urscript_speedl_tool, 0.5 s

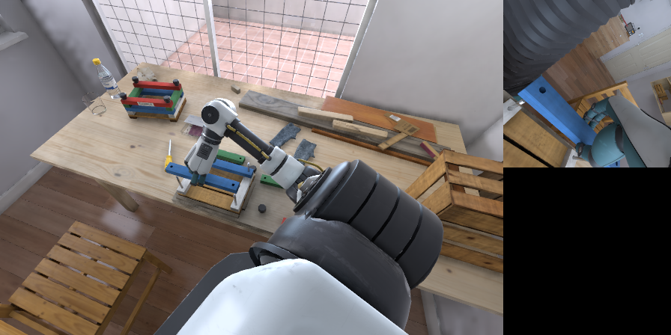R -160 593 397, -29 95 10, -33 0 -94, 26, tips 15 27 124, 24 68 125, 6 68 125, -10 43 56, -22 42 51. Base. Head -51 54. Camera 793, 0 81 59, 100 0 0

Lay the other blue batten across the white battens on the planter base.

speedl(in_tool([0.015, 0.000, 0.046, 0.01, -0.01, -0.01]), a=5)
rq_move(225)
set_thumb([0.000, 0.000, 0.000])
set_index([0.000, 0.000, 0.000])
set_middle([0.000, 0.000, 0.000])
set_ring([0.000, 0.000, 0.000])
set_little([0.000, 0.000, 0.000])
set_base([0.000, 0.000, 0.000])
set_head([0.00, 0.00])
